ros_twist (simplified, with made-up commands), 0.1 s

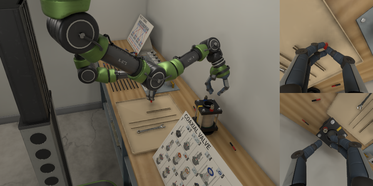R 728 -73 1136, 0 0 -100, -66 75 0, 21, tips 0 -20 145, 12 18 146, -12 19 147. L 519 271 907, 0 0 -100, 71 70 0, 0, tips 0 5 145, 12 -11 147, -12 -4 145. Base. Camera 79 -917 1780, 24 80 -55, 96 -28 1

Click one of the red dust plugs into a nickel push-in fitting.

right_twist: {linear: {x: 0.000, y: 0.000, z: 0.000}, angular: {x: 0.00, y: 0.00, z: 0.00}}
right_gripper: {position: 0.021}
right_thumb: {thumb_x: 0.000, thumb_y: 0.000, thumb_z: 0.000}
right_index: {index_x: 0.000, index_y: 0.000, index_z: 0.000}
right_middle: {middle_x: 0.000, middle_y: 0.000, middle_z: 0.000}
left_twist: {linear: {x: 0.002, y: 0.000, z: 0.042}, angular: {x: 0.00, y: 0.00, z: 0.00}}
left_gripper: {position: 0.001}
left_thumb: {thumb_x: 0.000, thumb_y: 0.000, thumb_z: 0.000}
left_index: {index_x: 0.000, index_y: 0.000, index_z: 0.000}
left_middle: {middle_x: 0.000, middle_y: 0.000, middle_z: 0.000}
cmd_vel: {linear: {x: 0.000, y: 0.000}, angular: {z: 0.00}}
